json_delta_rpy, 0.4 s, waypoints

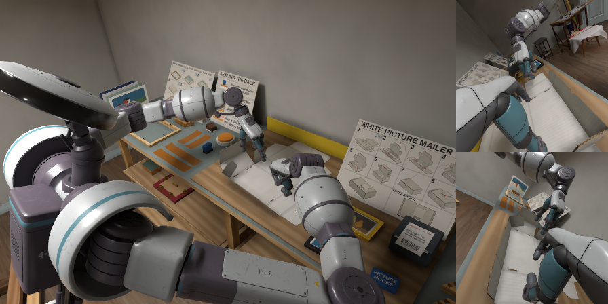R 700 -97 106, 10 14 -98, 39 91 17, 20, tips 24 30 133, 25 86 136, 9 54 93. L 760 101 140, 0 -5 -100, 4 100 -5, 68, tips 21 3 154, 21 -118 155, 9 -54 93. Base. Camera -41 -705 938, 52 64 -57, 73 -68 -9

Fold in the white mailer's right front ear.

{"right": {"position": {"x": -44.5, "y": -6.6, "z": -7.0}, "rotation": {"roll": 5.7, "pitch": -2.5, "yaw": -15.1}, "thumb": {"thumb_x": 0.1, "thumb_y": 0.2, "thumb_z": 0.0}, "index": {"index_x": 0.3, "index_y": 0.8, "index_z": -0.6}, "middle": {"middle_x": 0.0, "middle_y": 0.0, "middle_z": 0.1}}, "left": {"position": {"x": 3.9, "y": -23.4, "z": -71.9}, "rotation": {"roll": -0.5, "pitch": 0.0, "yaw": 0.0}, "thumb": {"thumb_x": -0.3, "thumb_y": 0.6, "thumb_z": 0.0}, "index": {"index_x": 0.1, "index_y": -0.3, "index_z": -0.4}, "middle": {"middle_x": 0.0, "middle_y": -0.4, "middle_z": -0.5}}, "base": {"forward": 0.2, "left": 0.0, "turn_left": 0.0}}
